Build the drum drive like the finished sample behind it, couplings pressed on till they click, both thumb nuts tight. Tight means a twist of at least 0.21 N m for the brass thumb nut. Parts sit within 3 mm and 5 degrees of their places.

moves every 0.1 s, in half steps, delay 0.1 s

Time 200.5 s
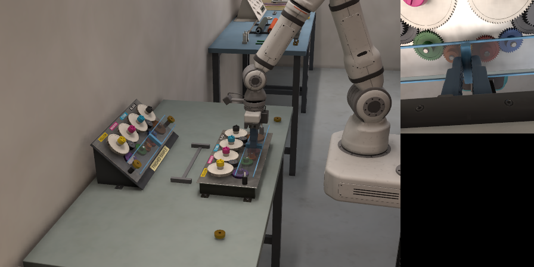C524 R540686636500600500523500597012e596552637

hold
R500500500500500500500
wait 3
R500500500500500500510
R500500500500500500508
hold
hold
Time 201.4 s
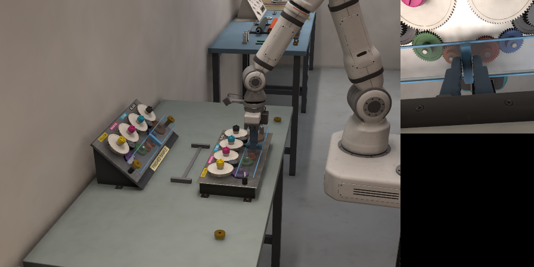C524 R540686636500600500523500597020e596552637

R500498500
R500486500
R498474494500500500523
R490468464500494500500
R477472431500486500500
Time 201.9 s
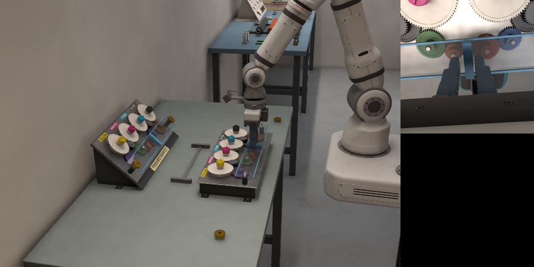C524 R538681631500600500520500598032e599551635

R470482407500482500500
R466490397500480500500
R465494393500478500500
R465498393499476498500
R465500393497474499500
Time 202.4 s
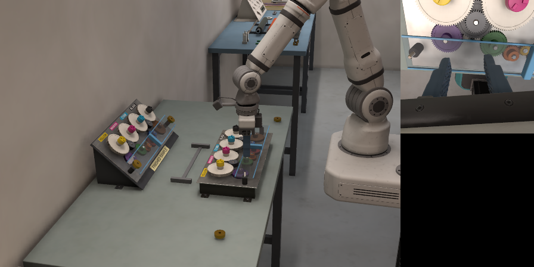C524 R530678606500600501502499600043e594554626

R465500396498474501500
R465502396498474501500
R465504393497474499500
R465506393499472498500
R466508394500472500500
